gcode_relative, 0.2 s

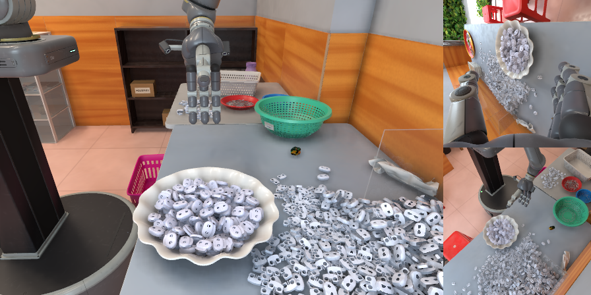R 593 -238 193, 3 -71 -71, -3 71 -71, 152, tips 0 -93 176, 30 90 178, 0 91 178, -30 90 178. Camera 614 -836 382, 3 89 -46, 100 -3 0

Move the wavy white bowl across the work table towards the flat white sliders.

M2
